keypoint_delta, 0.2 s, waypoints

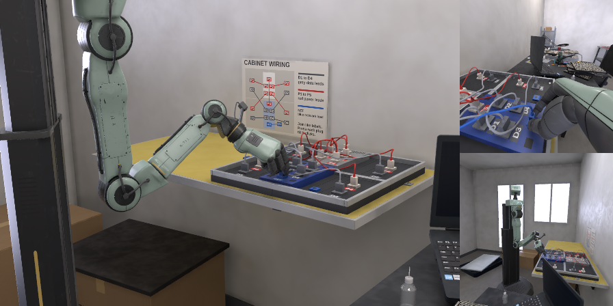R 139 459 1605, 41 83 39, 71 -3 -70, 2, tips 21 42 149, 22 72 151, 9 54 76, -14 51 68. Base. Camera 531, -1 24 97, 100 2 0

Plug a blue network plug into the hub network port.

R500499499496499504503499497t500495500i498505499m500501501r500500500 B500500500
